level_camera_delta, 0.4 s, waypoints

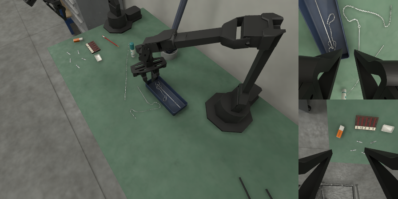R -502 469 821, 2 100 0, 69 -1 -72, 66. L -17 568 439, -1 100 -2, -93 -2 -37, 24. Camera 1488, -3 86 51, 100 3 0

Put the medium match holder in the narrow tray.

R500500500500500500500 L394518544500532497499
